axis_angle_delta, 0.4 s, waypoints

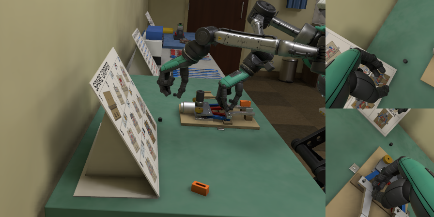R 495 40 62, 1 0 -100, 99 17 1, 5, tips 16 35 124, 24 54 126, 6 56 125, -10 42 56, -22 42 51. L 700 145 135, 0 0 -100, -86 51 0, 25, tips 15 -27 124, 24 -67 125, 6 -67 125, -10 -40 66, -21 -39 60. Base. Camera 745 1142 446, -1 -94 -35, -100 -1 5

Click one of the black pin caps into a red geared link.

right position: -0.1 0.0 -0.9; rotation: -0.37 0.91 0.20 0.1; gripper: 0.0; thumb: 0.1 1.2 -0.4; index: -0.2 -0.7 -0.2; middle: 0.0 -0.6 -0.2; ring: 0.0 0.0 0.0; little: 0.1 -0.1 0.1
left position: 0.1 0.0 0.0; gripper: 2.5; thumb: 0.0 0.0 0.0; index: 0.0 0.0 0.0; ring: 0.0 0.0 0.0; little: 0.0 0.0 0.0
base: 0.0 0.0 0.0
